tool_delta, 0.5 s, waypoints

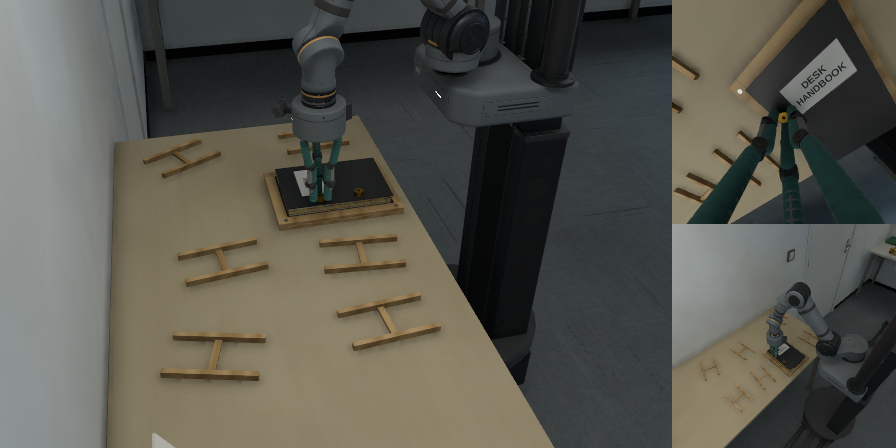R -33 762 1188, 0 100 0, -21 -1 98, 17. Base. Camera 814, 0 58 82, 100 0 0

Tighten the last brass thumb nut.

R500499499500500576495 B500501500
